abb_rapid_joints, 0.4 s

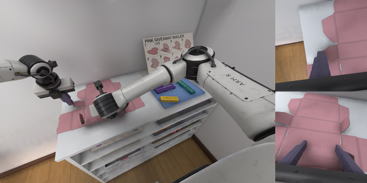R joints 92 16 -107 108 -134 79 -78, 527 -21 18, 64 0 -77, 0 -100 0, 92. L joints 108 24 -121 77 -82 61 -129, 620 165 40, 29 1 -96, 1 -100 -1, 0. Torso joints 272. Base. Head -22 42. Camera 145 -31 448, 69 -28 -67, -37 -93 0
T_ROB_R: MoveAbsJ [91.8,16.2,-106.8,107.8,-134.0,78.8,-78.2], vmax, fine, tool0;
T_ROB_R: g_MoveTo 92.4;
T_ROB_L: MoveAbsJ [107.7,23.7,-121.5,76.8,-82.0,60.6,-129.0], vmax, fine, tool0;
T_ROB_L: g_MoveTo 0.0;
Set_torso [271.7];
Set_base [0.0,0.0,0.0];
Set_head [-22.0,42.1];

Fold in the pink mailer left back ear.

T_ROB_R: MoveAbsJ [90.7,16.1,-107.5,106.4,-133.4,77.2,-79.0], vmax, fine, tool0;
T_ROB_R: g_MoveTo 92.5;
T_ROB_L: MoveAbsJ [108.6,21.1,-119.5,74.9,-80.1,62.8,-128.9], vmax, fine, tool0;
T_ROB_L: g_MoveTo 0.5;
Set_torso [270.6];
Set_base [0.1,0.1,0.0];
